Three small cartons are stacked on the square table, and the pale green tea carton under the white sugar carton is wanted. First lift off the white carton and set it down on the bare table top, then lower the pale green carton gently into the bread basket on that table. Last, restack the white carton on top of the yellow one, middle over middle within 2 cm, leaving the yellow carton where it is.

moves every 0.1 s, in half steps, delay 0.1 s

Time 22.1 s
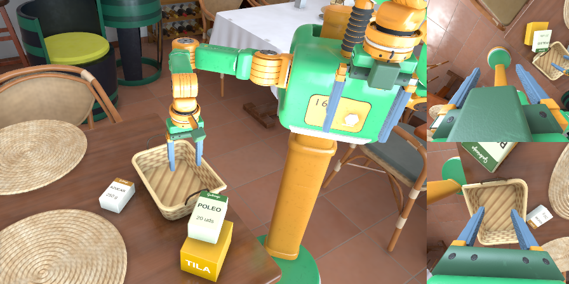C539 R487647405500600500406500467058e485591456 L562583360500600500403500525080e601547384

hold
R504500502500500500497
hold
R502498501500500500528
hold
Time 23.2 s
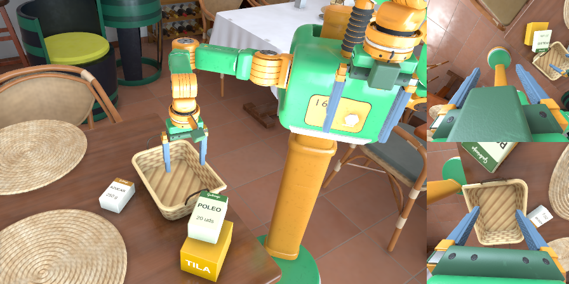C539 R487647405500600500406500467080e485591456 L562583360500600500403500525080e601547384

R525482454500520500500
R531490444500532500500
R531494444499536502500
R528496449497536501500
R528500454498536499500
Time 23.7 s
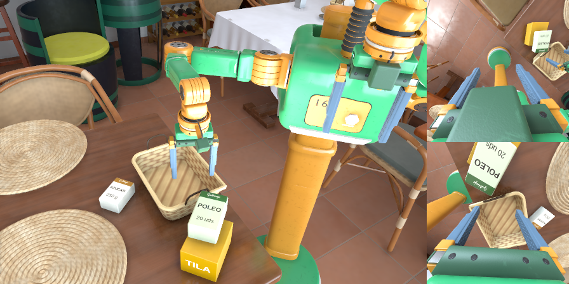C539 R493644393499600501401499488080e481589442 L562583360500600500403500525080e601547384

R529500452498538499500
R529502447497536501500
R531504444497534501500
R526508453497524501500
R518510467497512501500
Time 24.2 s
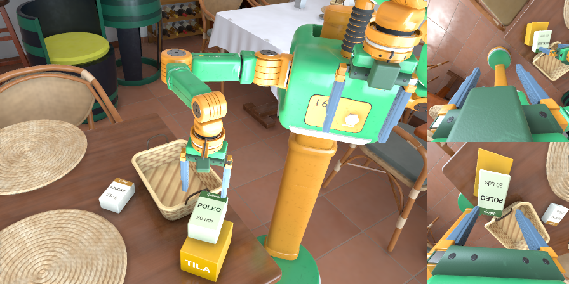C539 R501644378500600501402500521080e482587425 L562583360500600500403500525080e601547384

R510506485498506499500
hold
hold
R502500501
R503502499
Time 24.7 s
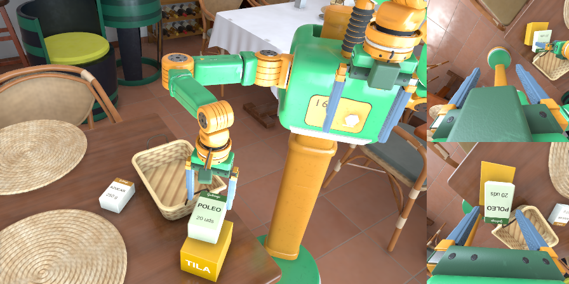C539 R503646374500600500404500527080e483587421 L562583360500600500403500525080e601547384

R502512501499498502500
R501526503
R501550503
R502568501
R502560501
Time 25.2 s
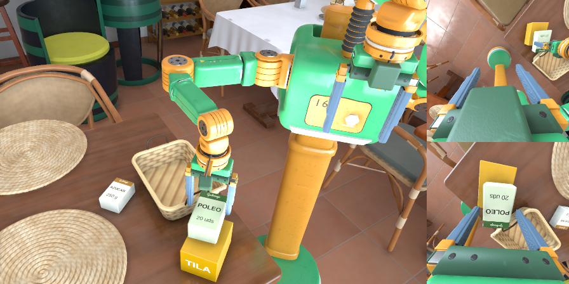C539 R503652374500600500404500527080e483589421 L562583360500600500403500525080e601547384

R502540501e500504496
R502518501e501500498
R504504502
hold
hold
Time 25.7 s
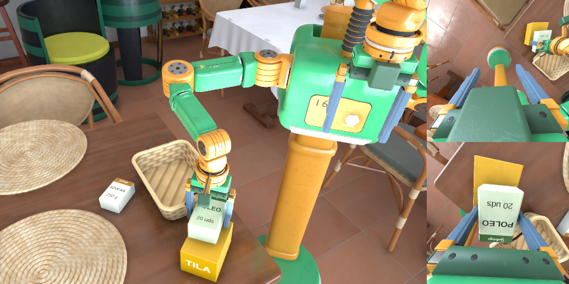C539 R503662374500600500404500527080e483592420 L562583360500600500403500525080e601547384

hold
hold
R502498501500500500497
hold
R502500501500500500497
hold
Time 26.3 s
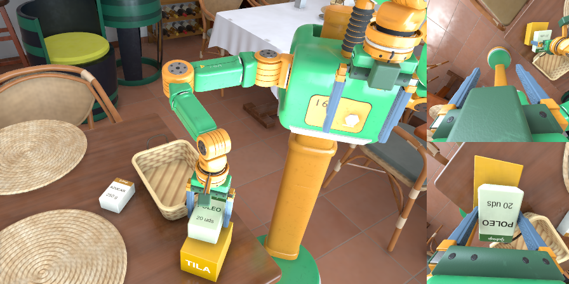C539 R503662374500600500404500527074e483592420 L562583360500600500403500525080e601547384

R502500501500500500497
hold
R504498502500500500497
hold
hold
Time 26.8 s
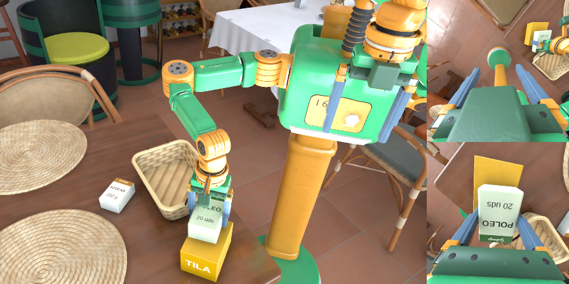C539 R503662374500600500404500527070e483592420 L562583360500600500403500525080e601547384

R502500501500500500497
hold
hold
R504488502
R504468502
R501444503
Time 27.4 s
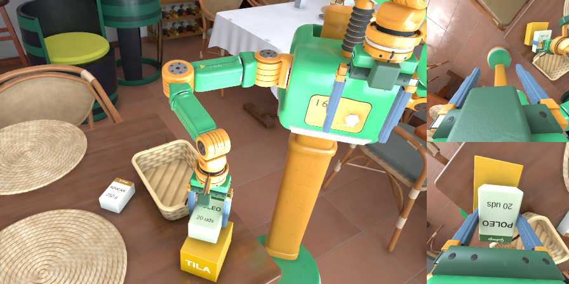C539 R503661374500600500404500527069e483591420 L562583360500600500403500525080e601547384

R499420506
R494412519500494500500
R486420538500482500500
R479442555502472501500
R472468564502468501500
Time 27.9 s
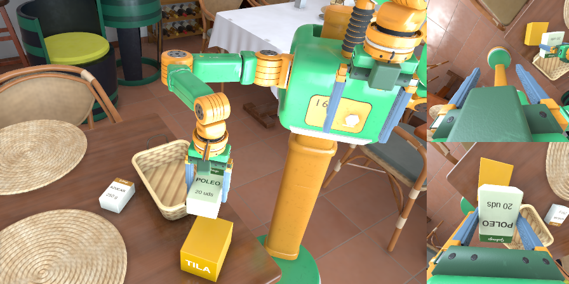C539 R501641378500600499402500521069e482586426 L562583360500600500403500525080e601547384

R471486566503466499500
R473496563503464499500
R476500560503464499500
R476500560504464502500
R474500559502464501500
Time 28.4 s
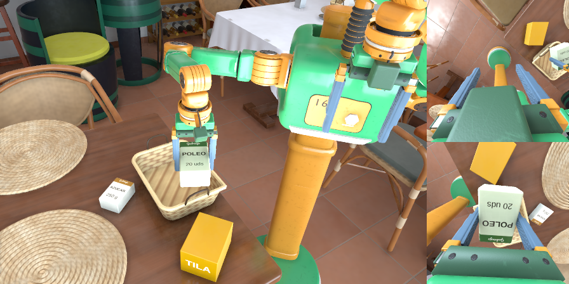C539 R493637394501600499401500489069e482588444 L562583360500600500403500525080e601547384

R474502561503464499500
R471508566503466499500e525520559
R468518571502466501500e531520560
R470534570502470501500e536510563
R475552562502480501500e536504551
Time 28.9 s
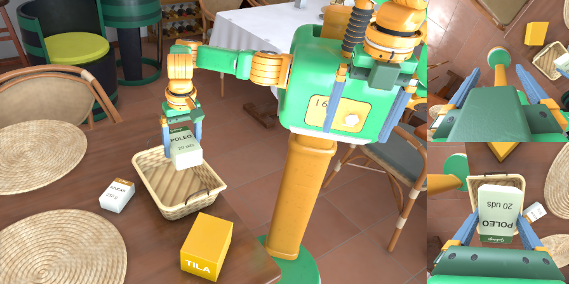C539 R484639411500600499410500457069e488593461 L562583360500600500403500525080e601547384

R482556545502490501500e528506536
R492546523
R498528508
R501510503
hold
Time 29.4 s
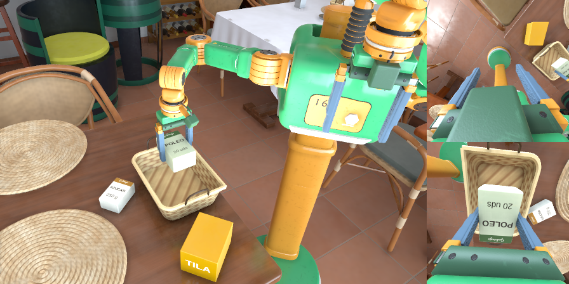C539 R479651420501600499414500449069e494594470 L562583360500600500403500525080e601547384

hold
R502514501
R502534501502498501500
R502554501
R500570500
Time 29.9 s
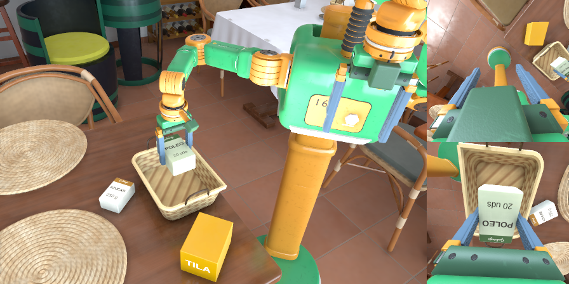C539 R479655420500600500414500448069e494593469 L562583360500600500403500525080e601547384

R500578500e492510489
R502578501
R504564502
R503548504
R501528503e490494485
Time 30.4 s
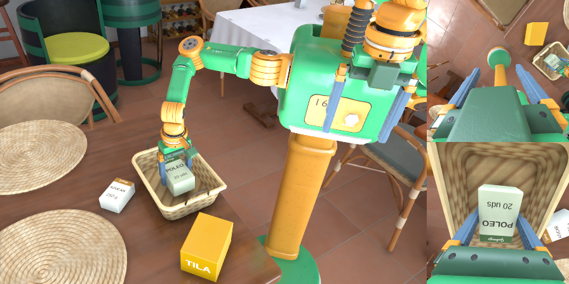C539 R479676420500600501415501448069e490594465 L562583360500600500403500525080e601547384

R502516501e491488488
R502510501
R502508501
hold
R502504501500500500500
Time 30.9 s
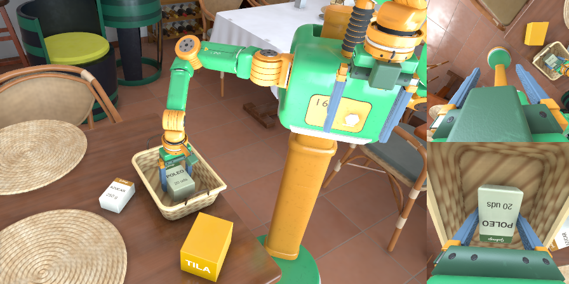C539 R479681420500600500414500448069e488593462 L563583360500600500403500525080e601547384

hold
hold
R502504501500500500511
hold
hold
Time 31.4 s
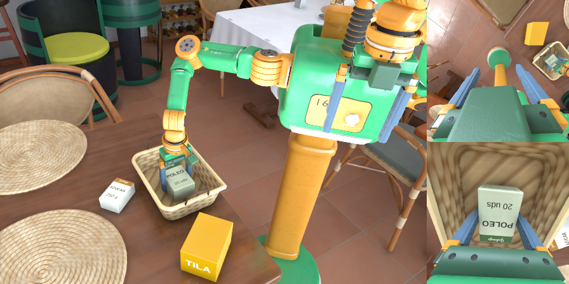C539 R479681420500600500414500448079e489593462 L563583360500600500403500525080e601547384

hold
R504494500
R503476499
R502454501
R500424500
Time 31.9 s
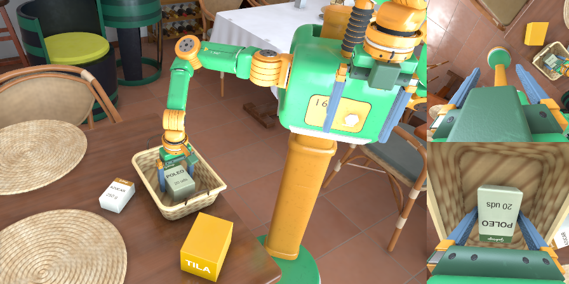C539 R479679420500600500414500448080e489593463 L562583360500600500403500525080e601547384

R496404500498502499500
R481410497496514498500
R466428491496528498500
R455454487496534500500
R450474484493536501500e490508485
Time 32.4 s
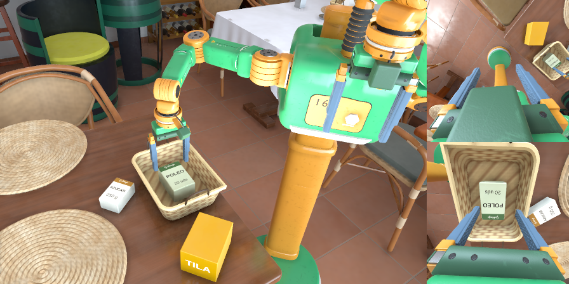C539 R474657419500600497410499457080e492591468 L563583360500600500403500525080e601547384

R450488484493538501500
R452494487493538501500
R452496487493538501500
R453498486492538502500
R451502485492538502500
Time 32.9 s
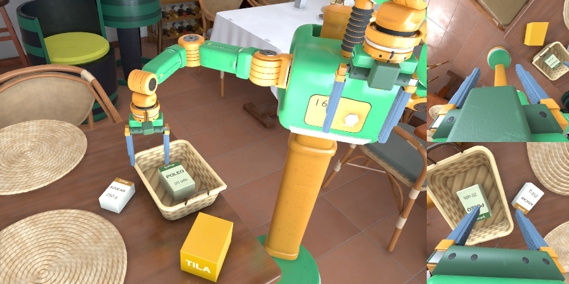C539 R460654414500600491400499491080e489592463 L562583360500600500403500525080e601547384

R449504486492536502500
R444510485494536503500
R442518484495536502500
R443538483495530502500
R447556485495520502500
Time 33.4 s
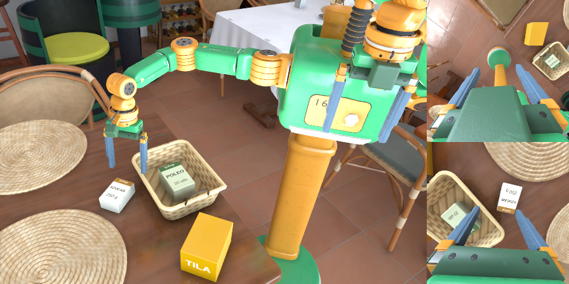C539 R446656410496599485403500525080e485591454 L562583360500600500403500525080e601547384

R465552492496510503500
R482538499500504504500
R495520502
R501504503
hold
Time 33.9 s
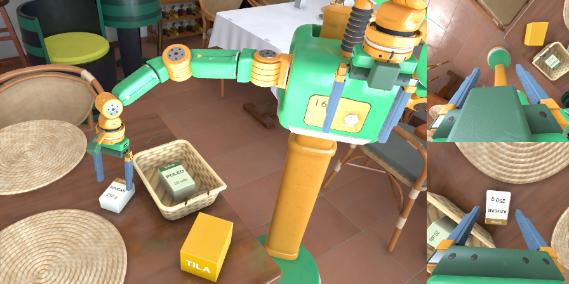C539 R437668407495599484406501534080e482592443 L562583360500600500403500525080e601547384

hold
R504508500
R505522498
R504542497
R503560499
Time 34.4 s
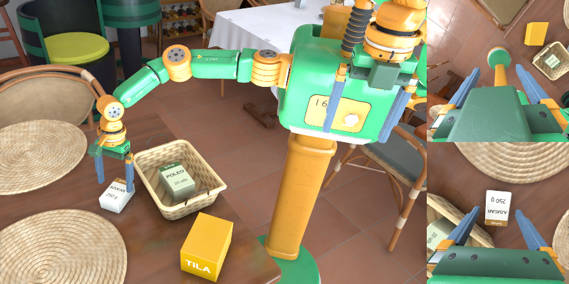C539 R438671407494599484406500534080e482592442 L562583360500600500403500525080e601547384

R502552501
R501534503499500502500
R504516502
hold
hold
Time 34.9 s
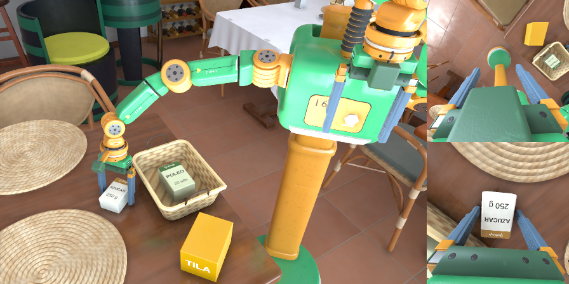C539 R437683407494598484406500534080e481597435 L562583360500600500403500525080e601547384

hold
hold
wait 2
R505496503
hold
R504496500
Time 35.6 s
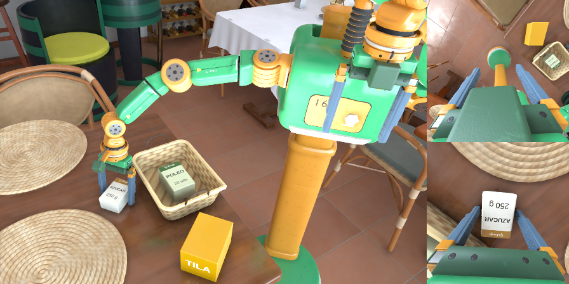C539 R437683407494598484406500534080e481597435 L562583360500600500403500525080e601547384

hold
hold
R504498502500500500497
hold
R504498502500500500497
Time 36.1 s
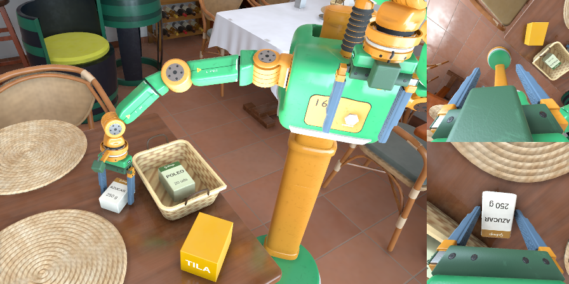C539 R437683407494598484406500534077e481597435 L562583360500600500403500525080e601547384

hold
R506498501500500500497
hold
R504498502500500500497
hold
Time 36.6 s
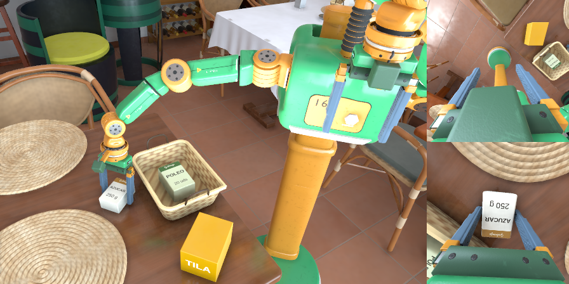C539 R438683407494598484406500534068e481597435 L562583360500600500403500525080e601547384

R504496502499500502497
hold
R504498500500500500497
R504498500
R504498500500500500497
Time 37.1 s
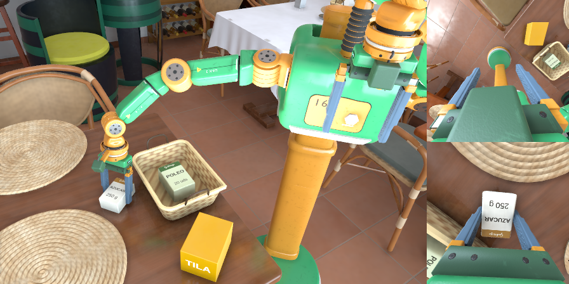C539 R437683407494598483406500534062e481597435 L562583360500600500403500525080e601547384

R504498502
R504498502500500500497
hold
R504488502
R505468503
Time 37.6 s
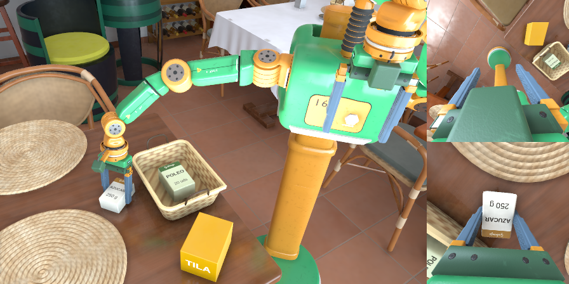C539 R438682407494598483406500534060e481597435 L562583360500600500403500525080e601547384

R506438501
R507410499
R507396499
R510392499
R522408489
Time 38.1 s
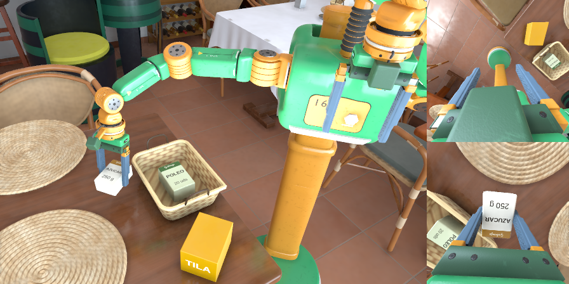C539 R438661407494598483406500534060e482591445 L562583360500600500403500525080e601547384

R540432476
R561456460
R578478449
R589492442
R594498440
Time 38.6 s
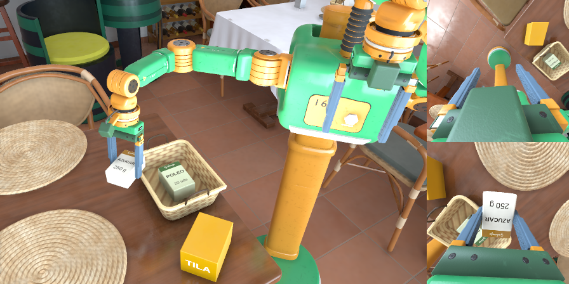C539 R452648397493598484406499534060e483590451 L562583360500600500403500525080e601547384

R594498440498500499500
R592498441
R592498441
R593498439
R594500440
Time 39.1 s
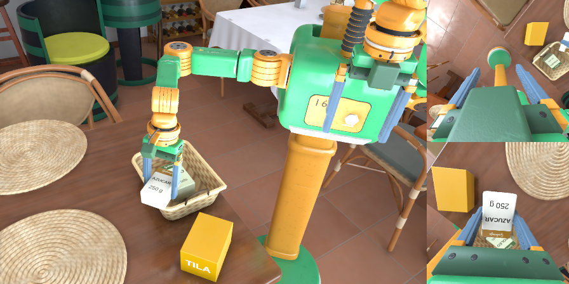C539 R476648381493598484406499535060e482589444 L562583360500600500403500525080e601547384

R594502440e497488427 Le496502500
R591508443
R583516448
R568524460
R543528476
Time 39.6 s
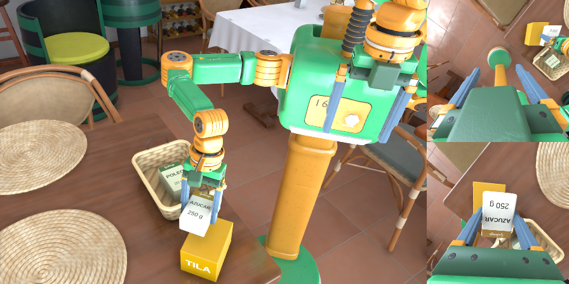C539 R499651366493598484406499534060e482587424 L562583360500600500403500525080e601547384

R523524492
hold
hold
hold
R504498500
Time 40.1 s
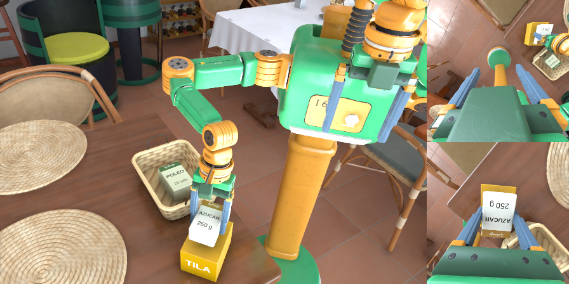C539 R502655364494598484406500534060e483589419 L562583360500600500403500525080e601547384

R504502500
R504508500499498502500
R504516502
R504528502
R504530502
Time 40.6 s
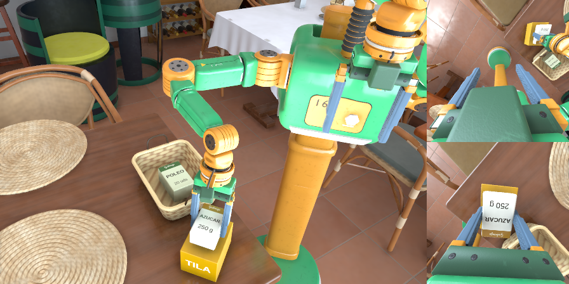C539 R503659363494598483406500533060e483590418 L562583360500600500403500525080e601547384

R504520502
R504510502
R503508504
R501508503
hold
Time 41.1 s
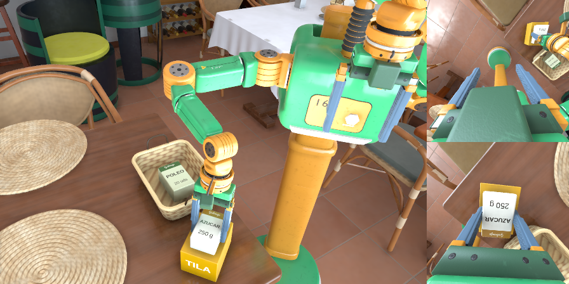C539 R503663363495598483406501533060e484591418 L563583360500600500403500525080e601547384

hold
R502508501502500501520
hold
hold
hold
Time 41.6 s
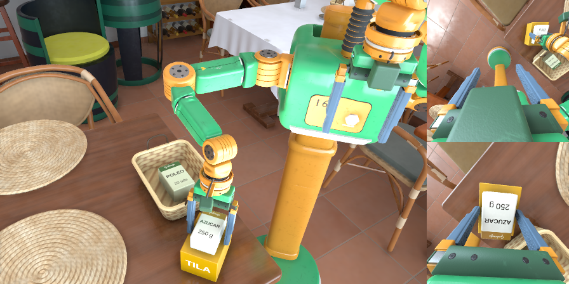C539 R503664363495599484406501533080e484592417 L562584360500600500403500525080e601547384

R501490503
R501474503
R503450504
R503426504
R501410510
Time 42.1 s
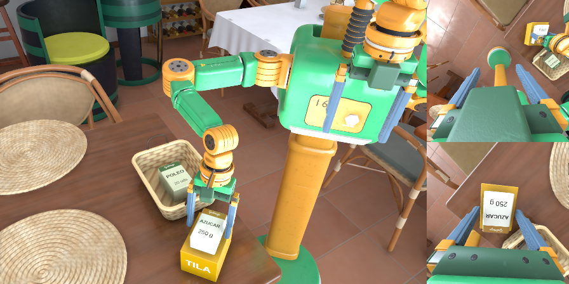C539 R503656364494598483406500533080e483590419 L562583360500600500403500525080e601547384

R499406518
R492420535
R487440552
R484464567
R481488576
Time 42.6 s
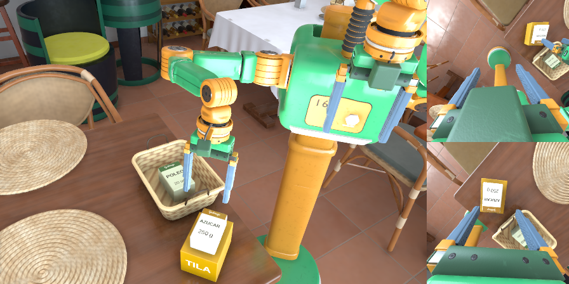C539 R500635372494598482406500533080e482584427 L562583360500600500403500525080e601547384

R483504568
R488512546
R495510525
hold
hold
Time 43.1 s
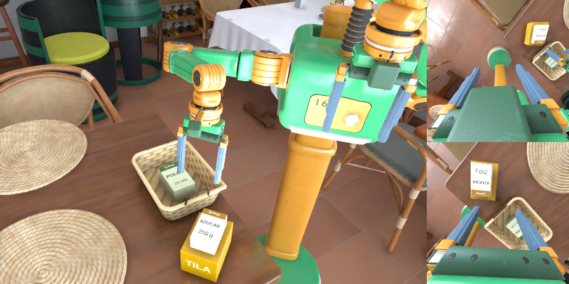C539 R496636385494598483406500533080e481587441 L562583360500600500403500525080e601547384

hold
hold
hold
R501500503
R501502503
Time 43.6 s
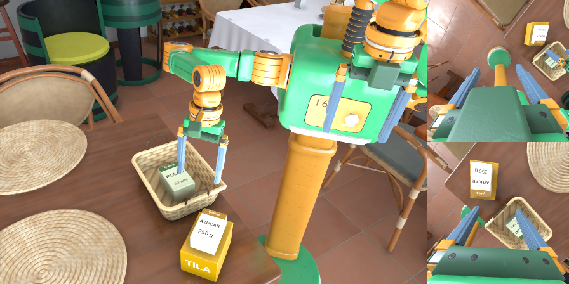C539 R496636385494598483406500533080e481587441 L562583360500600500403500525080e601547384

hold
R502500501
hold
hold
hold
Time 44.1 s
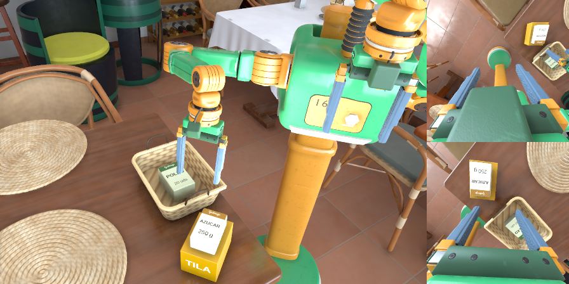C539 R496637385494598483406500533080e481588442 L562583360500600500403500525080e601547384

hold
hold
hold
hold
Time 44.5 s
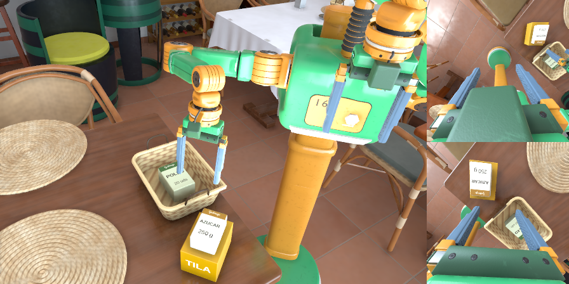C539 R496637385494598483406500533080e481588442 L562583360500600500403500525080e601547384

hold
hold
hold
hold
hold
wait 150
done
